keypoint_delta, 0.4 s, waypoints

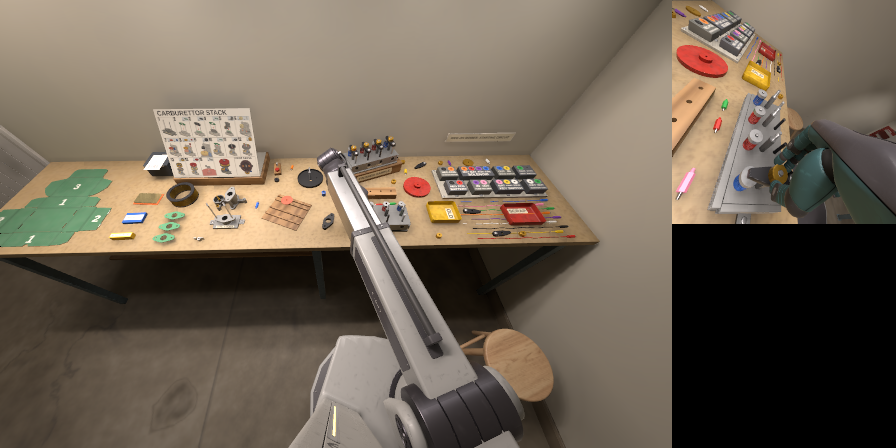R 87 705 592, 0 100 0, 92 0 -40, 18, tips 14 30 122, 24 62 123, 6 63 123, -8 29 64, -17 31 57. Base. Camera 1678, 0 82 58, 100 0 0

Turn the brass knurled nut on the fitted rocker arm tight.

R501498500491500491505500509t500497500i500502500m500503500r500500499l501500501 B500500500
